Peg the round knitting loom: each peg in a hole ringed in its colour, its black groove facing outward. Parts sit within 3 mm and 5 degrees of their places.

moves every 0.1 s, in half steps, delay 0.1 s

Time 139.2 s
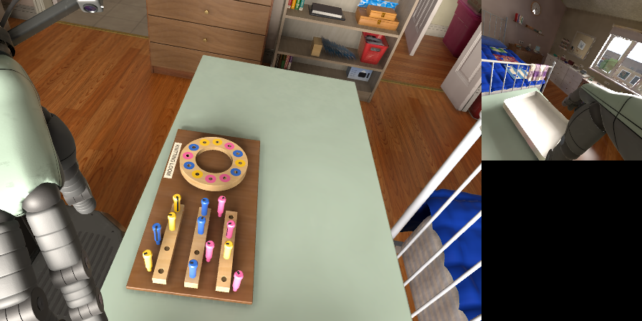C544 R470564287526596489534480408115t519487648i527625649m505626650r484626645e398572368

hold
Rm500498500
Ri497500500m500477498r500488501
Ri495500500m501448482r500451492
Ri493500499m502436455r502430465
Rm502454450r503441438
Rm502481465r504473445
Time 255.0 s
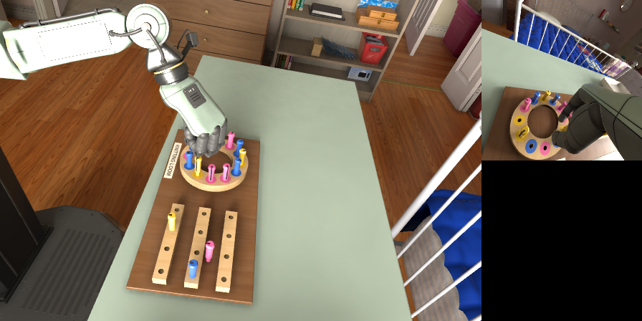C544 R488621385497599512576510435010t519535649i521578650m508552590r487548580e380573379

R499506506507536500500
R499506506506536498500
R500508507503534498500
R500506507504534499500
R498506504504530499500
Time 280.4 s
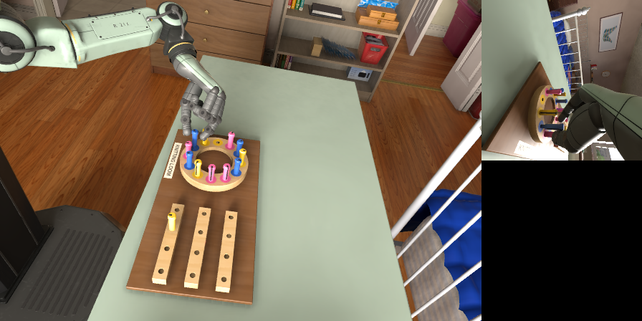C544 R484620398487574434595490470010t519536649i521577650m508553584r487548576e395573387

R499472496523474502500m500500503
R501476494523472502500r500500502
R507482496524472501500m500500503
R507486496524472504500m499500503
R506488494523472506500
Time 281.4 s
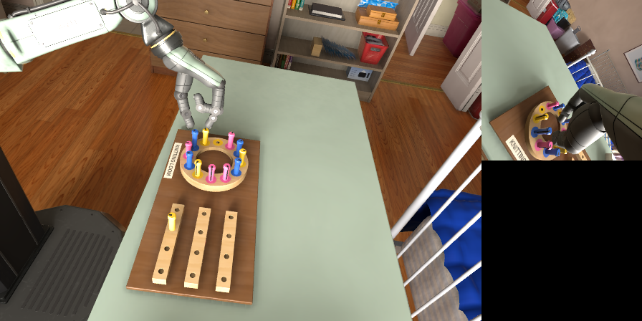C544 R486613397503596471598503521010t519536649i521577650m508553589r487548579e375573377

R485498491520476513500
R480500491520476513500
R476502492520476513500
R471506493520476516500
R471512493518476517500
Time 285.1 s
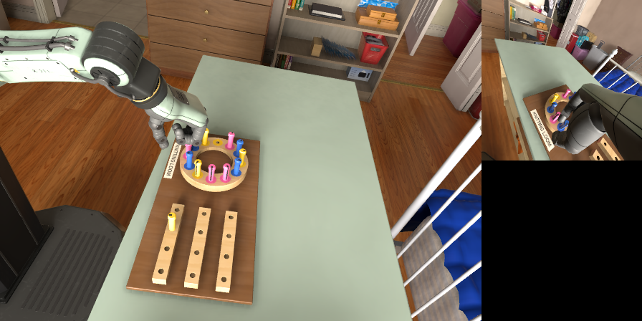C544 R475616377487599510591508541010t519536649i521577650m508553589r487548579e378573384

R513502399503526498500
R513504399502526496500
R513506399501526494500
R512508401499526496500
R511508411501524497500
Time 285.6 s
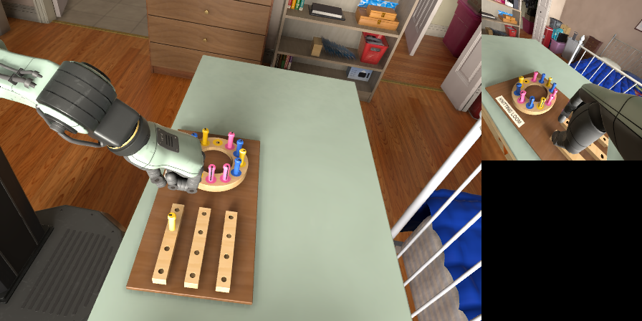C544 R479617350494599516598503518010t519536649i521577650m508553589r487548579e385574382

R508510432501520497500
R506508458499516498500
R502504482499510498500
hold
hold
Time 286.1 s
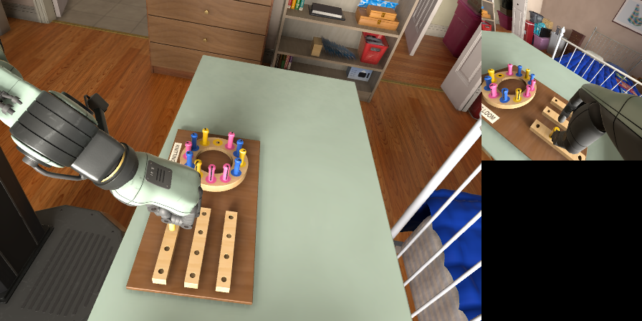C544 R480619340498598518600501505010t519536649i521577650m508553589r487548579e388574380

hold
R501508497
R499516498
R500526500
R500532500
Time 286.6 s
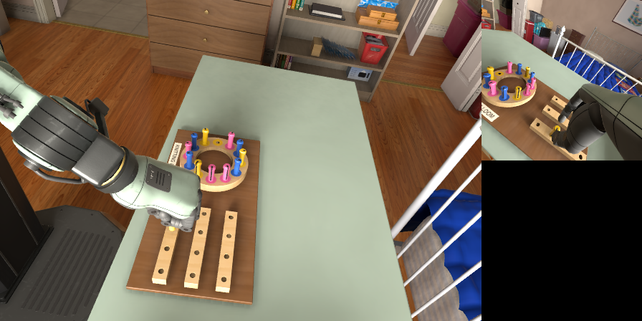C544 R480622339498598518600501505010t519536649i521577650m508553589r487548579e388574380

R500526500
R498516501
R500508500
hold
hold
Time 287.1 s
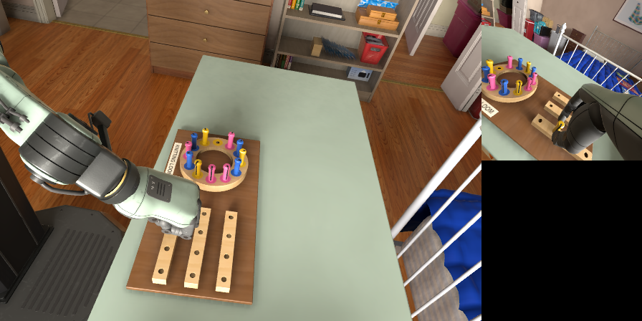C544 R480626339498598517600501505010t519536649i521577650m508553589r487548579e387574380

hold
Rt500503500i500496500
Rt500505500i500495500
Ri500495500
Rt500504500i500495500
Rt500504500i501495500
Rt500504500i501494500
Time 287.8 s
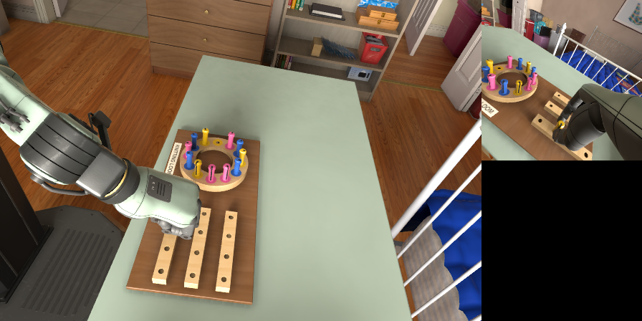C544 R480626339498598517600501505002t519541649i521571650m508552589r487548579e387574380

Rt500502499i500497499
Rt501506498i501494498m500500498r500500498
Rt501510496i501491496m500500496r500500496
Ri502490497
R500496500t501510497m501500496r500500496
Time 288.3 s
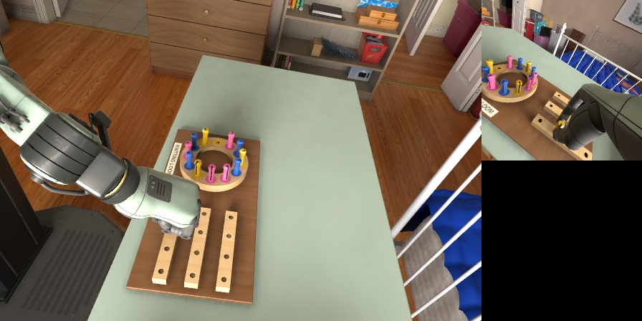C544 R480626339498598517600501505000t519542648i522568650m508553587r487549577e387574380

R500490500i502490497m501500496r500500497
R501480502500502500500m500500496r500500497
R501468504500506500500m500500496r500501497
R502462518500514500500
R508464538500524500500m500500496r500501497
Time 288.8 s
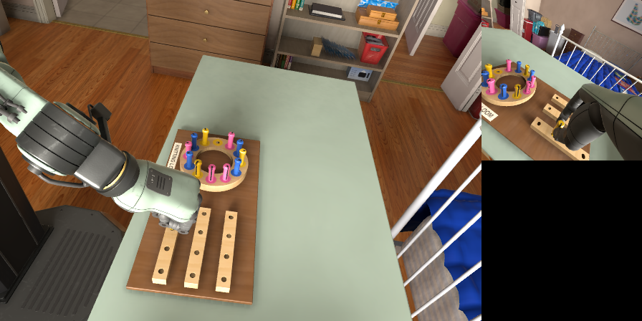C544 R480621340498598517600501502000t519542648i522568650m508553580r487549572e386574381

R514470555500532500500
R517474566500536500500m500501497r500501497
R516476568500536500500
R517478566501534497500
R517480563501532497500r500501499
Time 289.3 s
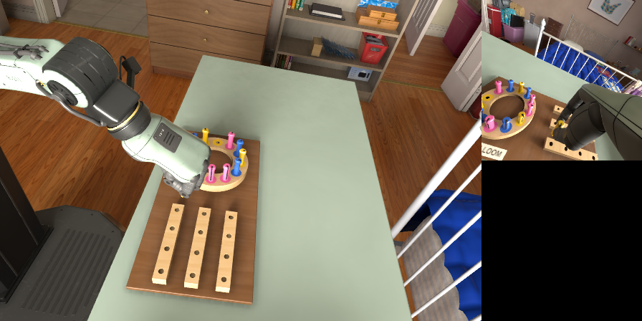C544 R484613356503599517596502470000t519542648i522568650m508554576r487551568e374573386

R514486562502530499500
R515488559502530499500
R515492559502530499500
R515494559502530499500
R516498561500530500500
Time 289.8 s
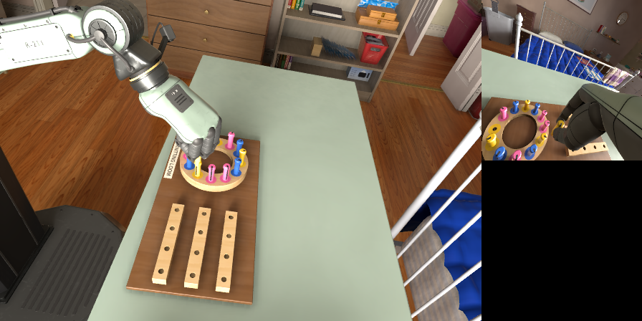C544 R489609373509598515583501444000t519542648i522568650m508554576r487551567e372573380

R518504565500532500500
R519510569503534501500
R518512572503534501500
R518514572500536500500
R518516567500538500500
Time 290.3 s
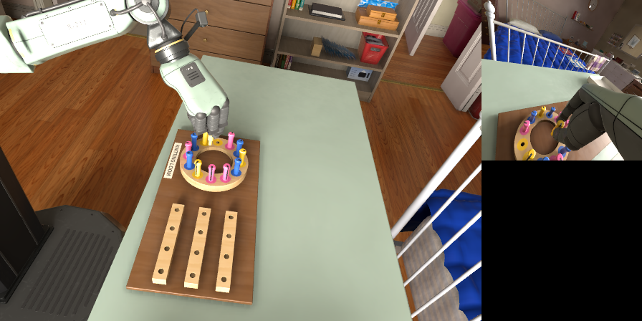C544 R494611392514598511561500420000t519542648i522568650m508554576r487551567e386574380

R517516558500536500500
R512518540501536502500
R504518521501536502500t502510498m500500499
R501518509500536500500
R499518503500534500500
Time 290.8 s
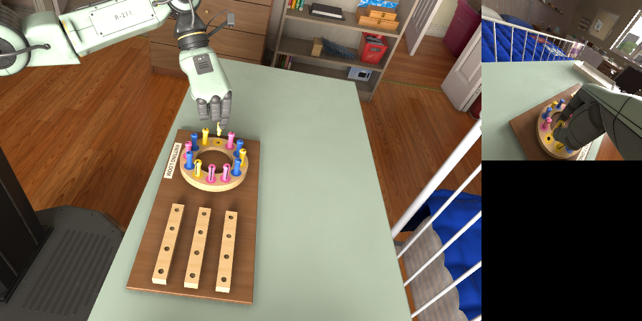C544 R497616403517598505532500405000t520542648i522568650m508554576r487551567e399573387

R499516503501532502500
R501514502501528502500
R500512500500516500500
R500508500500506500500
R499504498
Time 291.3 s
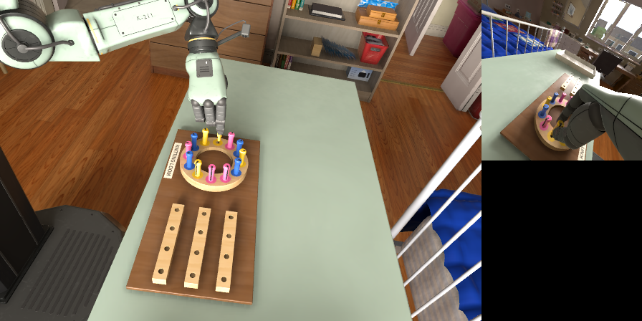C544 R497621404518598500505499400000t520542649i522568650m508554575r487551567e406571391

hold
hold
hold
R498504501
R497506502499500498500
hold
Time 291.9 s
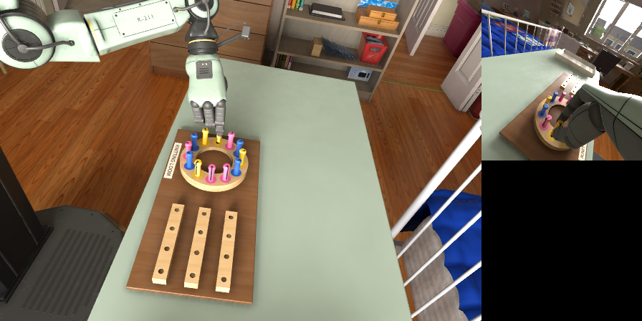C544 R497621404518598500505500400000t520542649i522568650m508554575r487551567e406571391

R500502500
R500504500
R500504500
R500506500
R500508500
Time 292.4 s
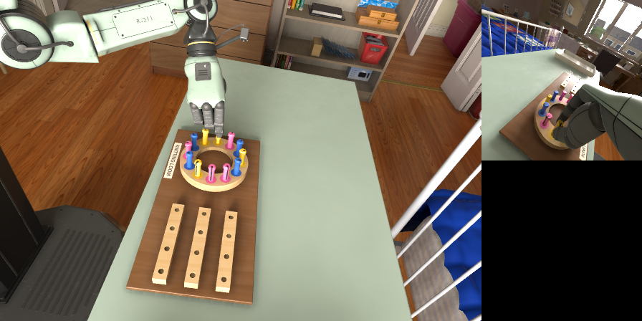C544 R497622404519598500505499400000t520542649i522568650m508554575r487551567e406571391

R500508500
hold
hold
R499504498t502507498i501492498
R499502498t500502499i500497499
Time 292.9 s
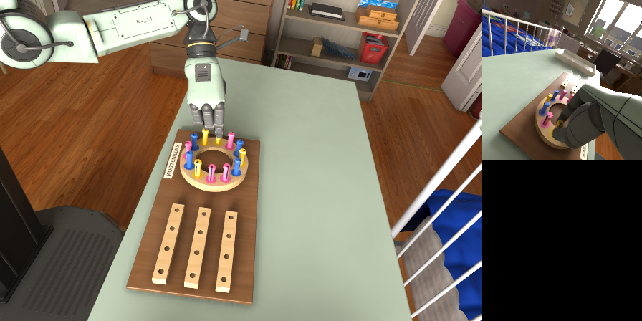C544 R497623404519598500505499400000t520542649i522568650m508554575r487551567e406571391

Rt500499500i500501500
R500500500
Ri500501500
R500498500t500499500i500501500
Rt500497500i500503500
R502494499t500493500i499508499m500499503r500499504
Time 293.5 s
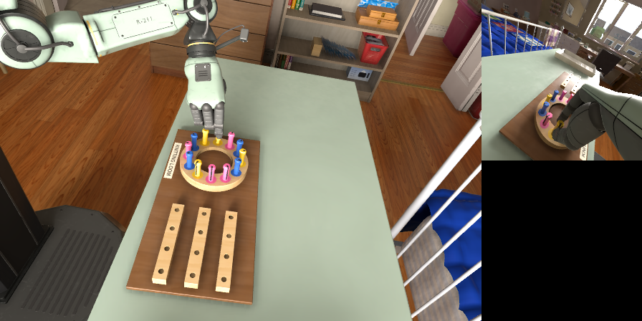C544 R497623404518598500505499400003t520540649i522571651m508554575r487551567e406571391

R503484498503494501500t500495500i499506500m500499505r500499506
R504472499507488503500i499504500m500497507r500499507
R503460505509482506500m500500508r500499507
R504456517512476507500r500499506
R508480538512476507500m500500504r500499504
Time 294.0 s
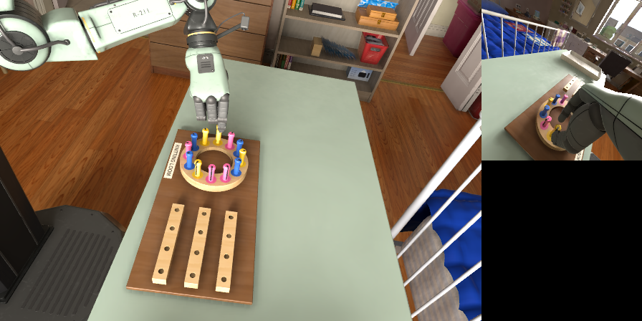C544 R497614406514599509518506402011t520535649i521577650m508552585r487549577e405572390

R511510553510476508500t500501500m500500503r500499502
R508534545507482507500r500499501
R503546527505488504500m499501502
R500538512
R498524501503498501500m500500501
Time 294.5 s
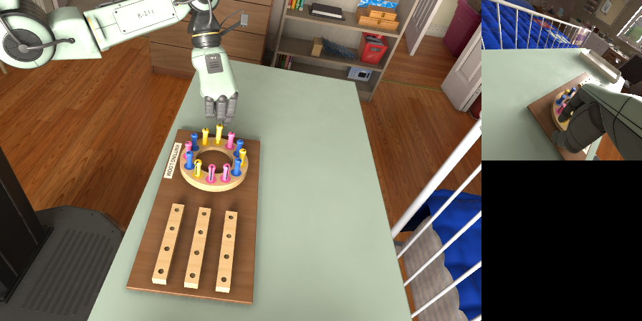C544 R499622415507598516531513406010t520536649i521577650m508552589r487548579e406571391

R499510498m500500501
hold
hold
R500504500
R500508500
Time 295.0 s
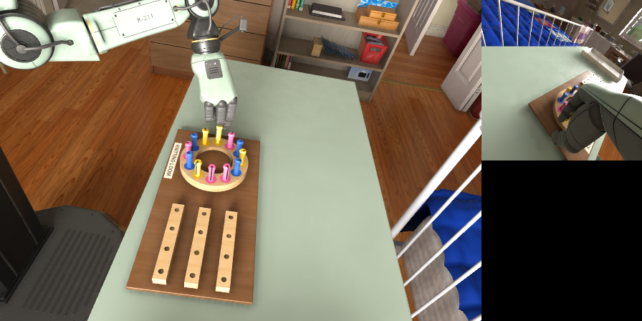C544 R499624415507598517532514406010t520536649i521577650m508552589r487548579e406571391

R497512499
R497512499
R497516502
R498520501
R498524501
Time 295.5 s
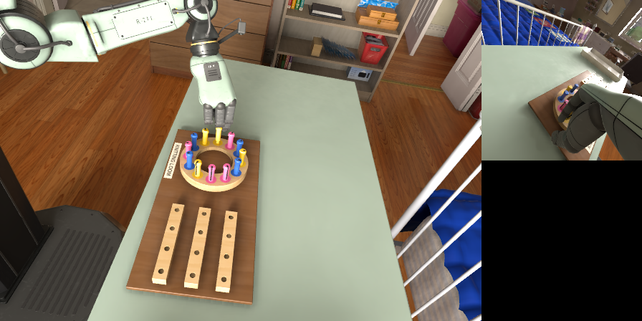C544 R498625415508598516532513406010t520536649i521577650m508552589r487548579e406571391

R498526501
R497526499
R497524499506500501500
R496520501m500501501
hold
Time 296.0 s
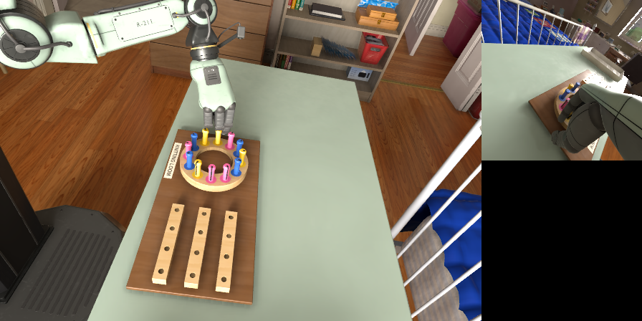C544 R498628415508598516532512406010t520536649i521577650m508552589r487548579e406571391

hold
R500508500
R502498499504498502500
R503484498501492504500m501501501
R503468498497486507500
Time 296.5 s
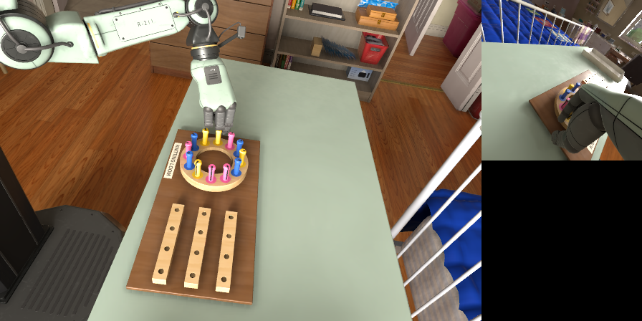C544 R498626415505599515535513407010t520536649i521577650m508553590r487548579e406571391

R503460491493480512500m500499500
R504460481488474515500
R506468470487470516500
R508478464485472514500m500500499
R505486463484472513500
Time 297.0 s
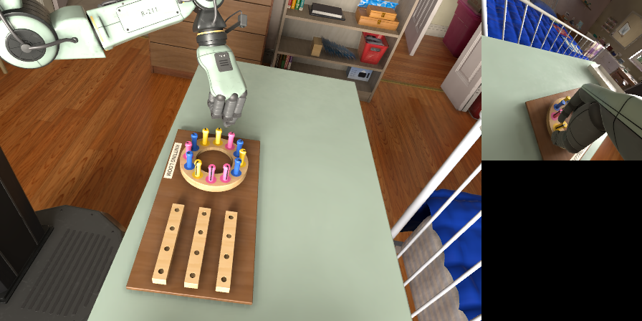C544 R499617410491599506553509416010t520536649i521577650m508552590r487548579e408571391

R505488463484472513500
R504492462483472511500
R504494462482472509500
R502496463482474509500
R502498463482474509500
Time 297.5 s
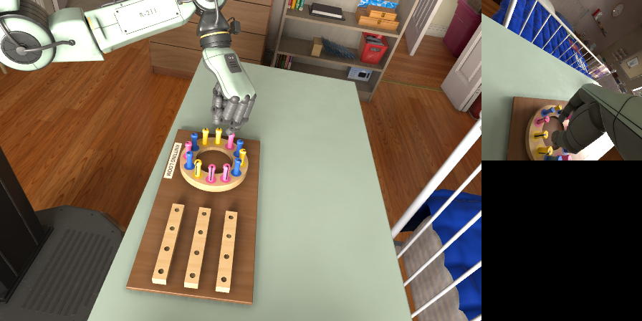C544 R500614397480597484574504433010t520536649i521577650m508553590r487548579e408571389

R500500464481472508500
R500500464480472506500
R502500463480474506500
R502500463481474503500
R500502467481474503500
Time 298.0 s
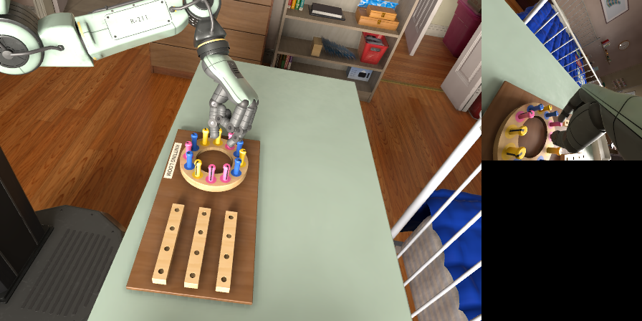C544 R500614387481591463588500452010t520536649i521577650m508553590r487548579e404572387

R499502469481474503500
R498502475484478501500
R497500485487484499500
R498500494493492500500
hold
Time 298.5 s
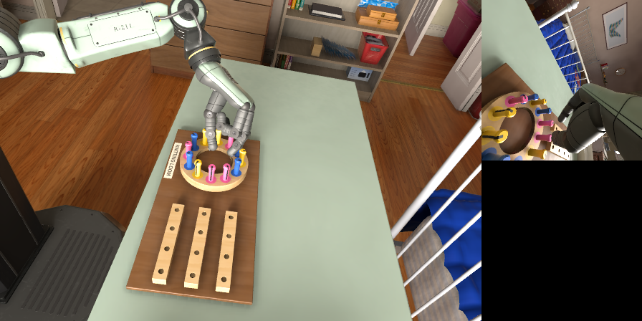C544 R500614380488584447596495472010t520536649i521577650m508553590r487548579e397573384

hold
hold
R506496494496506501500t499499500i499501500
R516492487489514502500t499495500i499504500
R526492478486522504500t500493500i499506500
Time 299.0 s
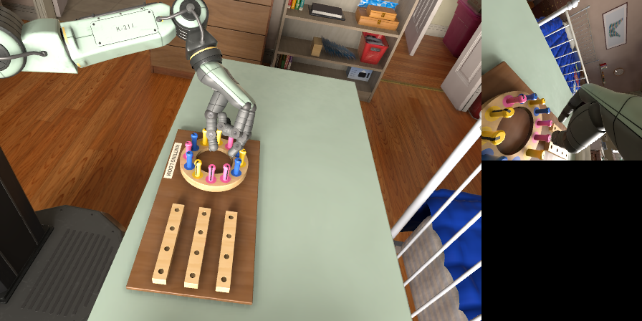C544 R502613378485582444594495467012t519534649i520578650m508553590r487548579e401572386

R535492470484526505500t500494500
R541492464483528506500
R540494462483528506500
R540498462484526508500
R537502466484526508500
